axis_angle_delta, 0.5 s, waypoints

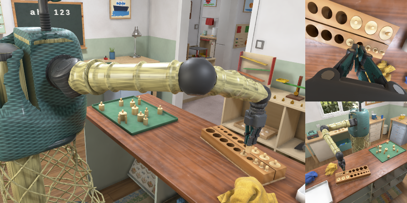R 720 -656 150, 0 1 -100, -21 -98 -1, 5. Base. Camera -284 -1191 727, 57 74 -36, 80 -60 3

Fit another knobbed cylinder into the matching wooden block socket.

position: 0.1 -1.6 -2.4; rotation: -0.99 0.07 -0.15 0.9; gripper: 0.0
base: 0.0 0.0 0.0
